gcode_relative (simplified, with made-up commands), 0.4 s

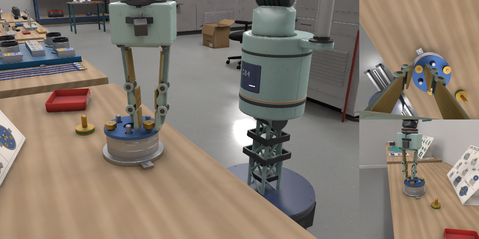R 804 470 949, 0 0 -100, 80 -59 0, 34. Camera 1084 1135 1231, -44 -82 -37, -88 48 -1

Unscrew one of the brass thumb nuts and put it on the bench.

G91 G1 X0.0 Y0.0 Z0.0 A-0.1 B0.3 C-35.6 S33.7
